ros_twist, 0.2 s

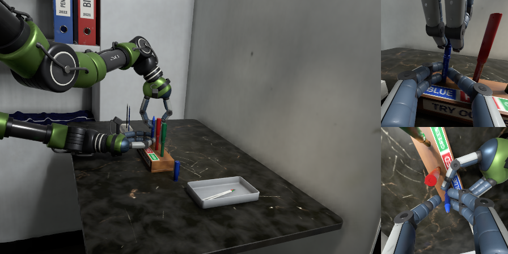R 567 244 873, 0 1 -100, -98 21 0, 11, tips 0 -14 145, 12 14 147, -12 14 147. L 556 250 814, 96 26 1, 26 -96 -1, 5, tips 0 11 146, 12 -10 146, -12 -11 146. Base. Camera 347 -709 1161, 33 90 -29, 94 -31 9

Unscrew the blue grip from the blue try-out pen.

right_twist: {linear: {x: -0.033, y: 0.063, z: 0.002}, angular: {x: 0.00, y: 0.00, z: 0.00}}
right_gripper: {position: 0.010}
right_thumb: {thumb_x: 0.000, thumb_y: 0.000, thumb_z: 0.000}
right_index: {index_x: 0.000, index_y: 0.000, index_z: 0.000}
right_middle: {middle_x: 0.000, middle_y: 0.000, middle_z: 0.000}
left_twist: {linear: {x: 0.000, y: 0.000, z: 0.000}, angular: {x: 0.00, y: 0.00, z: 0.00}}
left_gripper: {position: 0.000}
left_thumb: {thumb_x: 0.000, thumb_y: 0.000, thumb_z: 0.000}
left_index: {index_x: 0.000, index_y: 0.000, index_z: 0.000}
left_middle: {middle_x: 0.000, middle_y: 0.000, middle_z: 0.000}
cmd_vel: {linear: {x: 0.000, y: 0.000}, angular: {z: 0.00}}
